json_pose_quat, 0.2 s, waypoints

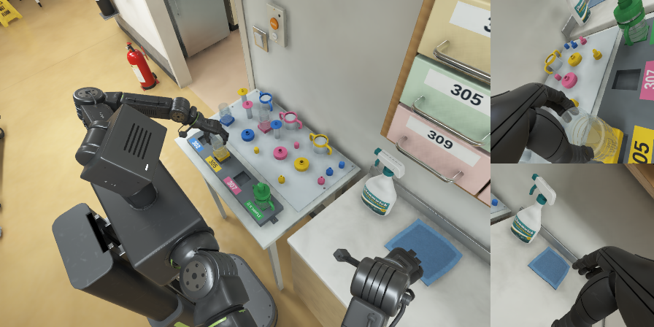R 376 -426 314, 0 0 -100, 100 0 0, 81, tips 13 -10 103, 18 89 104, 3 90 105, -11 90 102, -24 88 86. L 365 300 119, 0 0 -100, -79 62 0, 42, tips 14 -12 105, 21 -66 106, 5 -65 105, -8 -36 47, -19 -35 43. Base. Camera 101 -452 1009, 26 54 -80, 79 -60 -15
{"right": {"position": [0.376, -0.426, 0.314], "rotation": [0.001, -0.707, -0.707, 0.001], "gripper": 0.081, "thumb": [0.013, -0.010, 0.103], "index": [0.018, 0.089, 0.104], "middle": [0.003, 0.090, 0.105], "ring": [-0.011, 0.090, 0.102], "little": [-0.024, 0.088, 0.086]}, "left": {"position": [0.365, 0.300, 0.119], "rotation": [0.000, 0.438, -0.899, 0.002], "gripper": 0.042, "thumb": [0.014, -0.012, 0.105], "index": [0.021, -0.066, 0.106], "middle": [0.005, -0.065, 0.105], "ring": [-0.008, -0.036, 0.047], "little": [-0.019, -0.035, 0.043]}, "base": [0.000, 0.000, 0.000]}

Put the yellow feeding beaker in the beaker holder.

{"right": {"rotation": [0.001, -0.707, -0.707, 0.000]}, "left": {"position": [0.365, 0.300, 0.113], "gripper": 0.027, "thumb": [0.015, -0.036, 0.100], "index": [0.019, -0.053, 0.104], "middle": [0.005, -0.054, 0.102], "little": [-0.018, -0.035, 0.043]}}
